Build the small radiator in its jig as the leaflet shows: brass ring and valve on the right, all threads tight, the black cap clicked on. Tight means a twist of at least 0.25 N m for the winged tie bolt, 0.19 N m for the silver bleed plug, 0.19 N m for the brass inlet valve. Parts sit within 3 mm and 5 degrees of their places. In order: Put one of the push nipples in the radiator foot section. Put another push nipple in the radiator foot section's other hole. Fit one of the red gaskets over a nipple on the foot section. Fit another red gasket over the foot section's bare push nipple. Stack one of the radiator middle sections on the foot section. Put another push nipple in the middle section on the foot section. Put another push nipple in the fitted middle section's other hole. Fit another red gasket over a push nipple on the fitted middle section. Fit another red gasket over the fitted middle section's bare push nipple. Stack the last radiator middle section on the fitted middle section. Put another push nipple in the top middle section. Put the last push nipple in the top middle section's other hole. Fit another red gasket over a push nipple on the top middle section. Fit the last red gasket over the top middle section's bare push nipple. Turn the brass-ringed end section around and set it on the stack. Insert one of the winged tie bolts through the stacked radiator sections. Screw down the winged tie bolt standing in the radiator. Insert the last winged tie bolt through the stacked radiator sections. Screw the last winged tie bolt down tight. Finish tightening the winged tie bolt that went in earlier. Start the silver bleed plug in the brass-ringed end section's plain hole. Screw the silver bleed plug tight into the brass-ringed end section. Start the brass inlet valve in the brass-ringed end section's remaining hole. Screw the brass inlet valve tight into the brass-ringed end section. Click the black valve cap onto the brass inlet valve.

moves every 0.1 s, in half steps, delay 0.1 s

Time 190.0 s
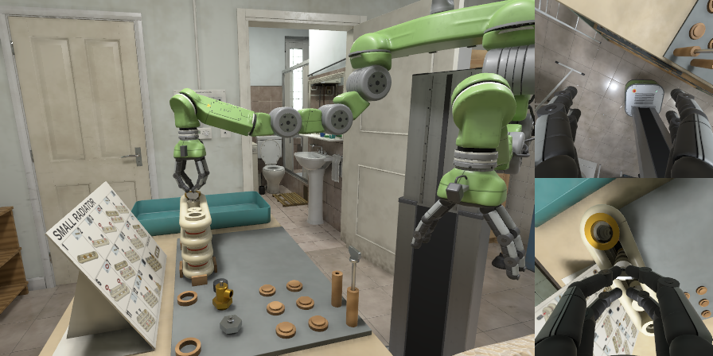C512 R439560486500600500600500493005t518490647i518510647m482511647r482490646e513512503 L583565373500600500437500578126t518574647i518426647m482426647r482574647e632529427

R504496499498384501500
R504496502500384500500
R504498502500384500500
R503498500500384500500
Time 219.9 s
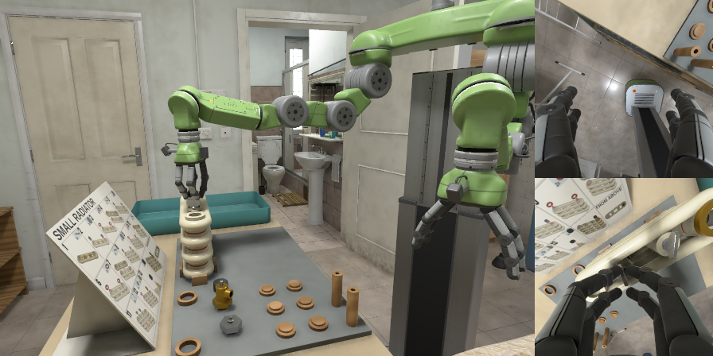C512 R445560464500600500519500598005t519490647i518511646m482510646r482489646e516503493 L583565373500600500437500578126t518574647i518426647m482426647r482574647e632529427

R504498502500384500500e499498498
R504496502500384500500
R504500502500392500500
R503502500498412501500
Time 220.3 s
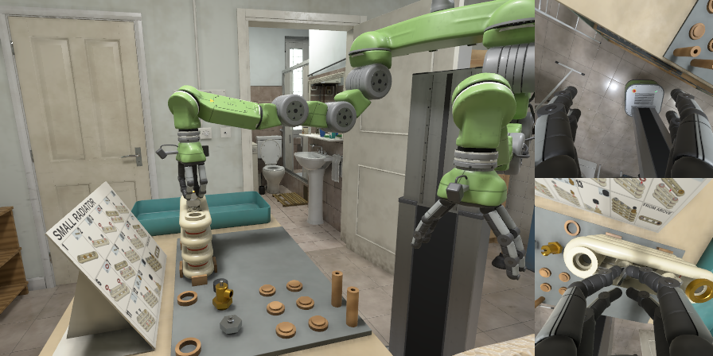C512 R445560464500600500440500580005t519490647i518511646m482510646r482489646e517503493 L583565373500600500437500578126t518574647i518426647m482426647r482574647e632530427

R503510500500440500500e499478498
R506522501500470500500
R503528500500498500500e497514500
R504526502500526500500
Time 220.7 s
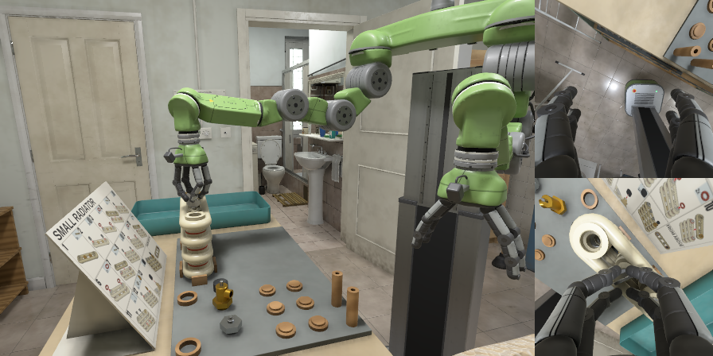C512 R445562464500600500410500544005t519490647i518511646m482510646r482489646e517499493 L583565373500600500437500577126t518574647i518426647m482426647r482574647e632529427

R501512502500552500500
R504504502500584500500
R504502502500606500500i500501501
R504500502500614500500
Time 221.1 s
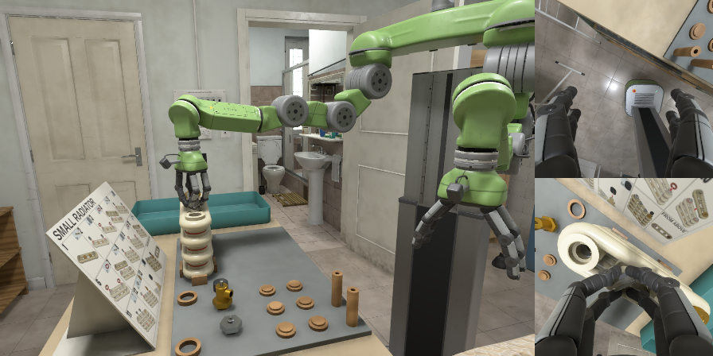C512 R445566464500600500439500579004t519490647i518510646m482510646r482489646e517505493 L583565373500600500437500578126t518574647i518426647m482426647r482574647e632530427

R504500502500614500500
R506500501500616500500r500501501
R506500501501616502500i500502501
R506500501500616500500
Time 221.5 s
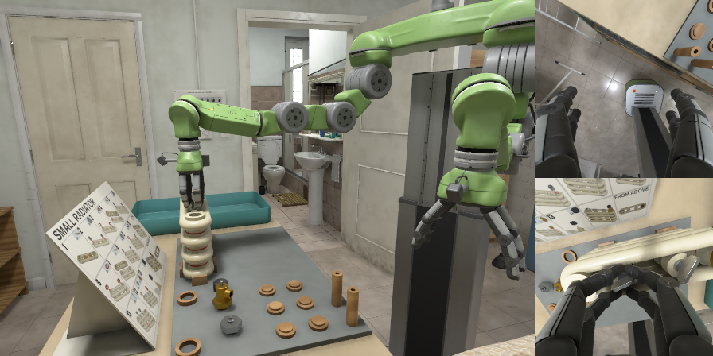C512 R445566464500600500506500600004t519490647i518510647m482510646r482489647e516509493 L583565373500600500437500578126t518574647i518426647m482426647r482574647e632530427

R506498501500614500500
R503498500500614500500i500502500r500500499
R504498499500616500500
R504498499500616500500
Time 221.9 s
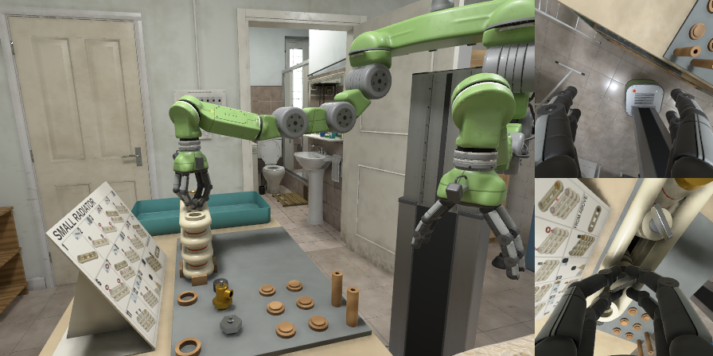C512 R445566464500600500584500555005t519490647i518510647m482510646r482490647e516513493 L583565373500600500437500578126t518574647i518426647m482426647r482574647e632530427

R503496500500616500500r500499500
R503496500500614500500
R503498500500616500500
R504498502500616500500
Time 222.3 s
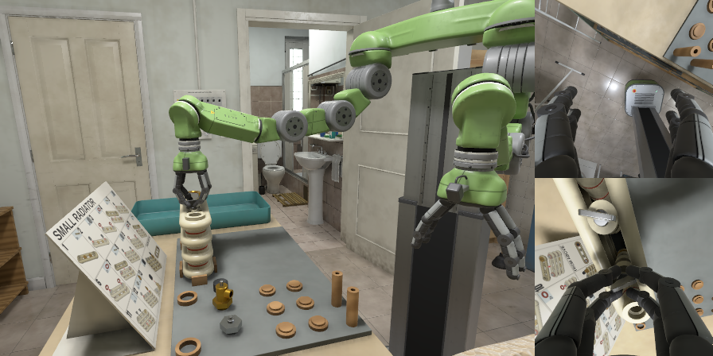C512 R445566464500600500599500485005t519490647i518511646m482510646r482490646e516515493 L583565373500600500437500578126t518574647i518426647m482426647r482574647e632530427

R504498502500614500500
R504498502500614500500
R504498502502616499500
R504498502502616499500
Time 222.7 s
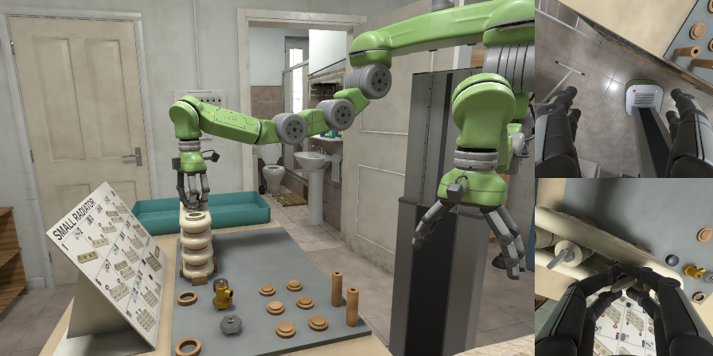C512 R445566464500600500557500418006t519490647i518511647m482510646r482490646e516517493 L583565373500600500437500577126t518574647i518426647m482426647r482574647e632530427

R504498502500616500500
R506498501500616500500i500499500r500499501
R504496502500616500500
R506498501500614500500
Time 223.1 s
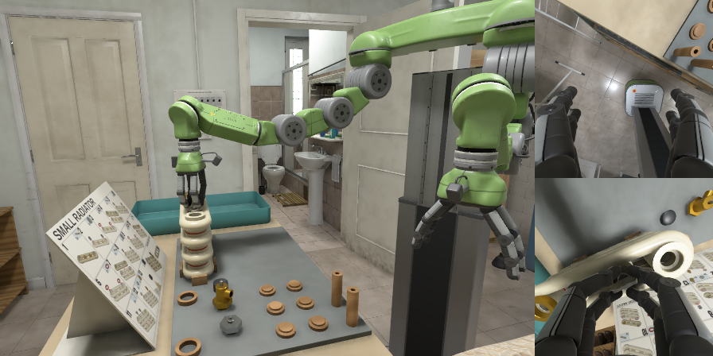C512 R445566464501600500467500406006t519490647i518511647m482510646r482490647e515518492 L583565373500600500437500578126t518574647i518426647m482426647r482574647e632530427

R506498501501614502500r500498500
R506498501501616502500
R504498499500616500500
R503496498498616501500i500499500
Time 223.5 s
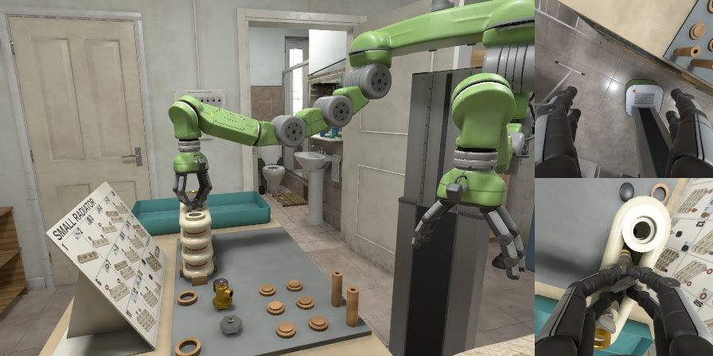C512 R445566464500600501408500460006t519490647i518511647m482510646r482490646e515518492 L583565373500600500437500578126t518574647i518426647m482426647r482574647e632530427

R505498497500608500500r500498501
R505498497500586500500
R505496497500560500500
R505496497501530502500
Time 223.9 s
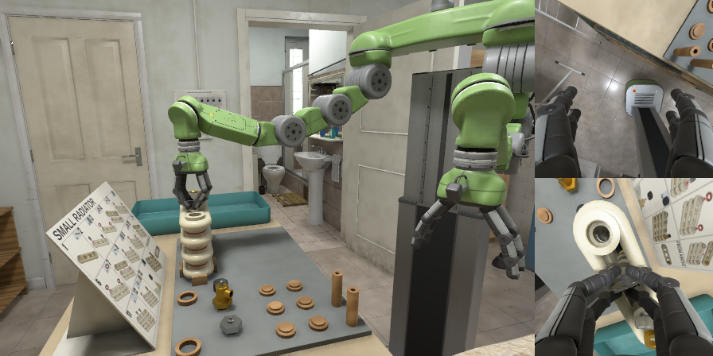C512 R445567464501600500403501523005t519490647i518510647m482510646r482490646e515518492 L583565374500600500437500578126t518574647i518426647m482426647r482574647e632530427

hold
hold
hold
R503484505498484501500
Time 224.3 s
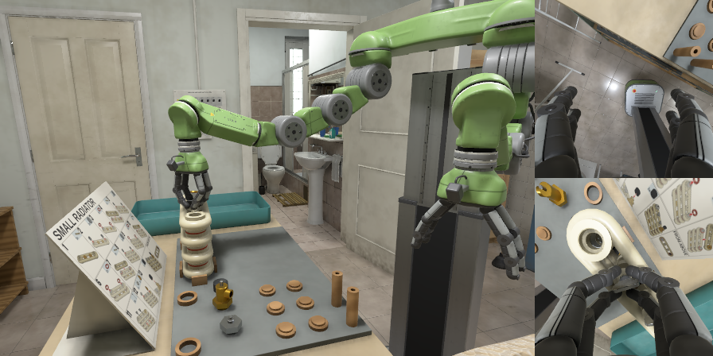C512 R445566463500600500407500536005t519490647i518510647m482510646r482489647e515519492 L583565373500600500437500578126t518574647i518426647m482426647r482574647e632530427

R503470508498462501500
R502464506500434500500
R505472504502408499500r500501500
R504484502500392500500
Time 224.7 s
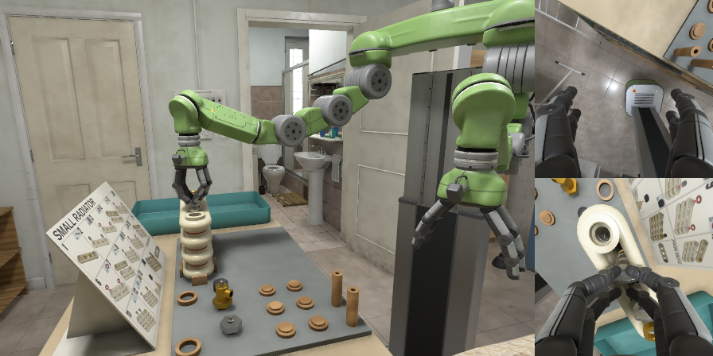C512 R445561464500600500400500502005t519490647i518510647m482510646r482488647e515517492 L583565373500600500437500577126t518574647i518426647m482426647r482574647e632530427

R504494502500386500500
R503496500500384500500
R503496500500384500500e498494497
R504498502500384500500
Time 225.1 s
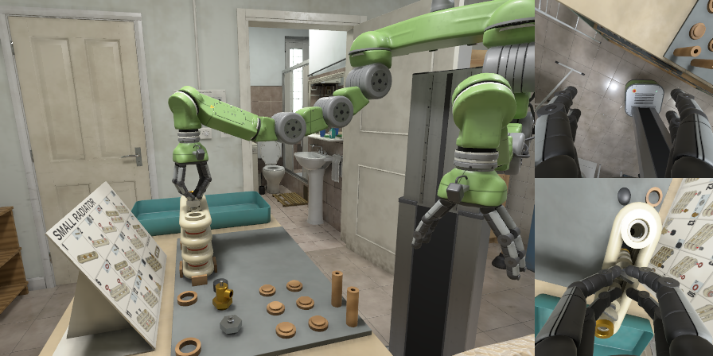C512 R445560464500600500423500436005t519490647i518510647m482510646r482489647e515516492 L583565373500600500437500577126t518574647i518426647m482426647r482574647e632530427

R504498502500384500500
R504498502500384500500
R506498501500384500500
R504498499500384500500
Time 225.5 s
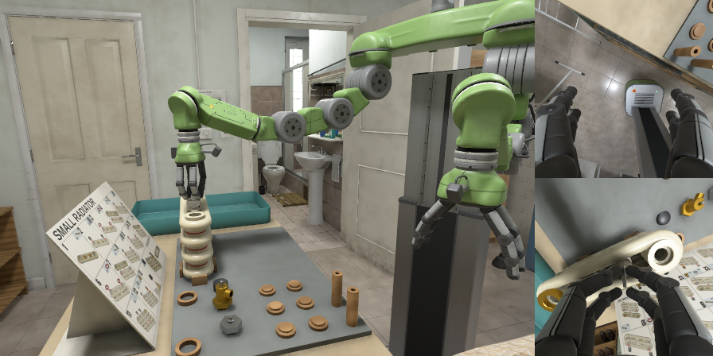C512 R445560464500600500496500400005t519490647i518510647m482510646r482489647e515515492 L583565373500600500437500577126t518574647i518426647m482426647r482574647e632530427

R504498499500384500500
R503496500500384500500
R504498502500384500500
R504498502500384500500
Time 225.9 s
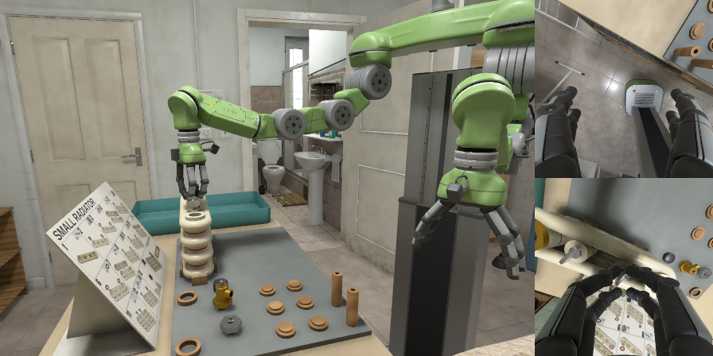C512 R445560464500600500571500430005t519490647i518510647m482510646r482489647e515513492 L583565373500600500437500578126t518574647i518426647m482426647r482574647e632530427

R504498502501384502500
R503496500498386501500
R504498502498384501500
R504498502500384500500
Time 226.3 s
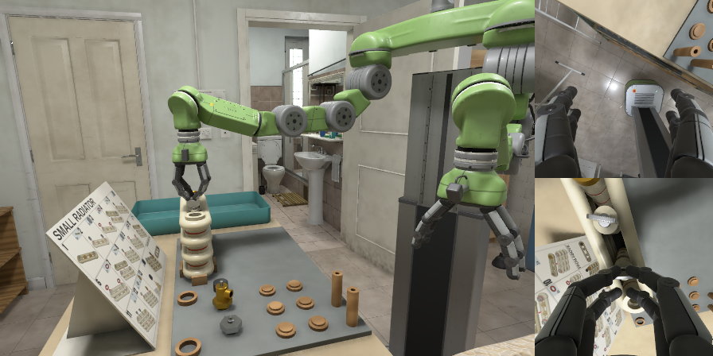C512 R445560464500600500600500505005t519490647i518510647m482510646r482489647e516510493 L583565373500600500437500578126t518574647i518426647m482426647r482574647e632530427

R506500501500384500500
R503496500500384500500
R504498502500384500500
R503496500498384501500
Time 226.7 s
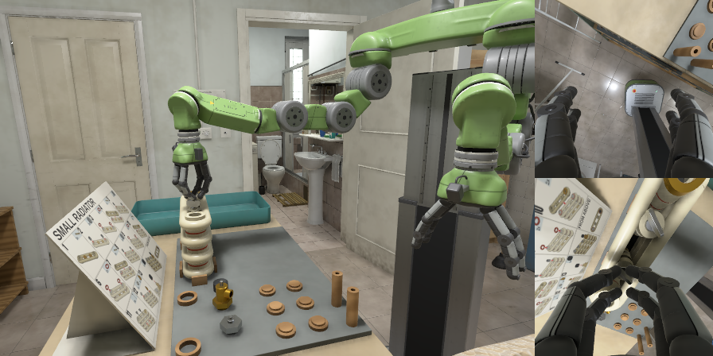C512 R445560464501600500563500577005t519490647i518510647m482510646r482489647e516507493 L583565373500600500437500578126t518574647i518426647m482426647r482574647e632530427

R504498502498384501500
R504498502500384500500
R504498502500384500500
R503498500500384500500
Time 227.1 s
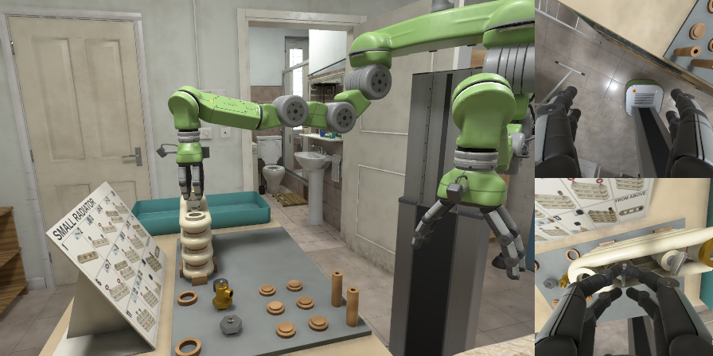C512 R445560464500600500475500597005t519490647i518510647m482510646r482489647e517502493 L583565373500600500437500578126t518574647i518426647m482426647r482574647e632530427

R503498500498388501500
R503502500498406501500
R504508502500432500500
R504518502500462500500
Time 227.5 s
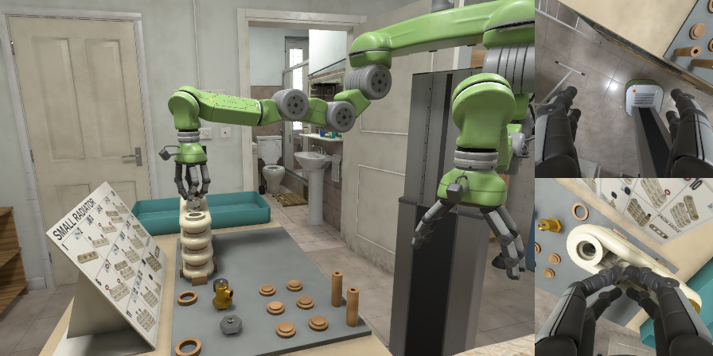C512 R445561464500600500417500555005t519490647i518510647m482510646r482489647e517498493 L583565373500600500437500578126t518574647i518426647m482426647r482574647e632530427

R504528502500490500500
R504526502500518500500
R503516500500544500500
R504506502500574500500i500501500
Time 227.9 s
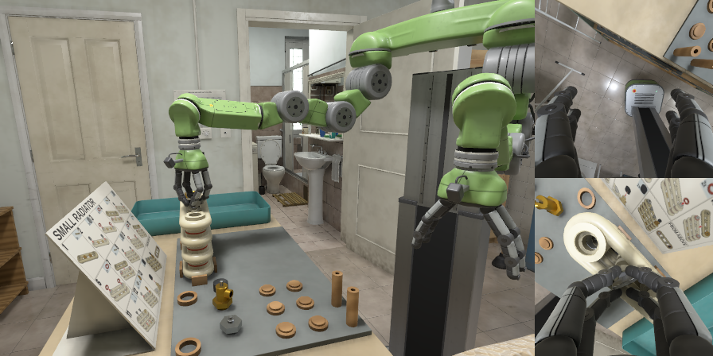C512 R445565464500600500414500551004t519490647i518510646m482510646r482489647e517501493 L583565373500600500437500578126t518574647i518426647m482426647r482574647e632530427

R504502502500600500500
R504500502500612500500r500500499
R504500502500616500500i500502500
R506500501501616502500
